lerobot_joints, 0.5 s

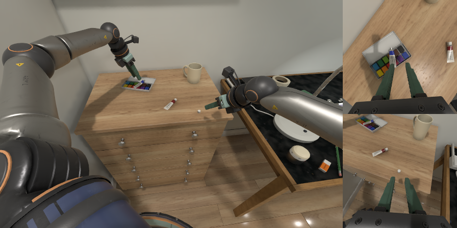R joints 93 -1 -97 69 -93 45 15, 532 181 98, 32 56 -77, 86 -51 -1, 26. L joints 114 72 -121 61 -74 68 -18, 504 584 96, 34 -2 -94, -7 -100 -1, 30. Torso joints 319. Camera 104 50 481, 55 43 -71, 61 -79 0
{"right_j1.pos": 93.2, "right_j2.pos": -1.4, "right_j3.pos": -97.2, "right_j4.pos": 69.1, "right_j5.pos": -93.4, "right_j6.pos": 45.2, "right_j7.pos": 14.5, "right_grip.pos": 33, "left_j1.pos": 114.3, "left_j2.pos": 71.6, "left_j3.pos": -120.6, "left_j4.pos": 61.2, "left_j5.pos": -74.4, "left_j6.pos": 68.3, "left_j7.pos": -17.7, "left_grip.pos": 37, "t1.pos": 318.8}

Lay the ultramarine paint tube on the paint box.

{"right_j1.pos": 93.2, "right_j2.pos": -1.4, "right_j3.pos": -97.3, "right_j4.pos": 69.2, "right_j5.pos": -93.4, "right_j6.pos": 45.2, "right_j7.pos": 14.7, "right_grip.pos": 33, "left_j1.pos": 117.6, "left_j2.pos": 74.5, "left_j3.pos": -120.3, "left_j4.pos": 66.9, "left_j5.pos": -77.5, "left_j6.pos": 70.7, "left_j7.pos": -14.4, "left_grip.pos": 37, "t1.pos": 318.8}
